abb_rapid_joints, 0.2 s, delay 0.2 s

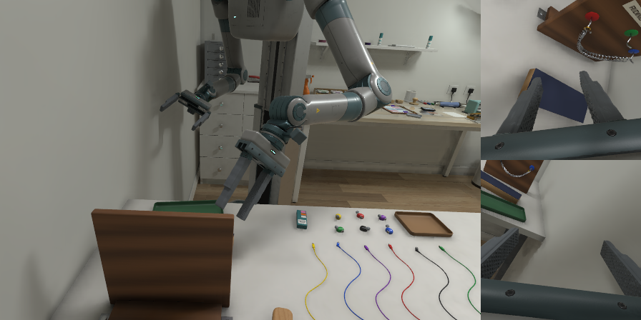R joints -27 10 -24 116 38 -9 114, 422 -17 182, 83 52 -17, 54 -72 43, 128. L joints -5 41 -1 101 28 -52 92, 585 515 135, 67 8 -74, 74 -20 65, 58. Torso joints 930. Camera 913 901 490, -60 -68 -42, -76 64 5
T_ROB_R: MoveAbsJ [-26.8,10.2,-24.1,115.9,37.6,-9.3,113.7], vmax, fine, tool0;
T_ROB_R: g_MoveTo 128.0;
T_ROB_L: MoveAbsJ [-5.1,40.6,-1.0,100.8,27.8,-51.5,92.2], vmax, fine, tool0;
T_ROB_L: g_MoveTo 57.9;
Set_torso [930.2];

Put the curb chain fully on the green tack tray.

T_ROB_R: MoveAbsJ [-26.8,10.2,-24.1,115.9,37.7,-9.3,113.7], vmax, fine, tool0;
T_ROB_L: MoveAbsJ [8.2,43.3,-14.2,90.7,25.1,-53.9,79.2], vmax, fine, tool0;
T_ROB_L: g_MoveTo 49.9;
